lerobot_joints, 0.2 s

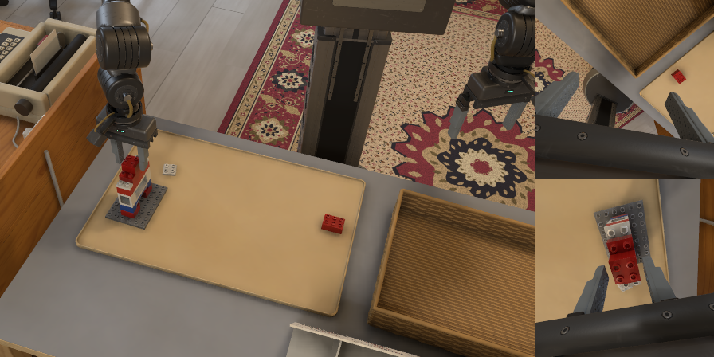R joints 109 59 -124 87 -72 10 -48, 504 -526 149, 0 0 -100, -27 -96 0, 44. L joints 138 11 -139 102 -44 39 -166, 528 161 333, 0 0 -100, 31 -95 0, 110. Torso joints 757. Camera 1373 -276 1087, -67 3 -74, -3 100 7
{"right_j1.pos": 108.5, "right_j2.pos": 59.4, "right_j3.pos": -124.4, "right_j4.pos": 87.0, "right_j5.pos": -71.9, "right_j6.pos": 10.0, "right_j7.pos": -48.0, "right_grip.pos": 40, "left_j1.pos": 138.1, "left_j2.pos": 10.8, "left_j3.pos": -139.3, "left_j4.pos": 101.7, "left_j5.pos": -44.1, "left_j6.pos": 39.1, "left_j7.pos": -166.0, "left_grip.pos": 100, "t1.pos": 757.1}

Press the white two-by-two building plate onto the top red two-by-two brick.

{"right_j1.pos": 113.0, "right_j2.pos": 61.2, "right_j3.pos": -123.4, "right_j4.pos": 91.8, "right_j5.pos": -76.4, "right_j6.pos": 10.1, "right_j7.pos": -47.3, "right_grip.pos": 40, "left_j1.pos": 138.2, "left_j2.pos": 10.9, "left_j3.pos": -139.3, "left_j4.pos": 102.0, "left_j5.pos": -44.1, "left_j6.pos": 39.0, "left_j7.pos": -165.9, "left_grip.pos": 100, "t1.pos": 757.3}
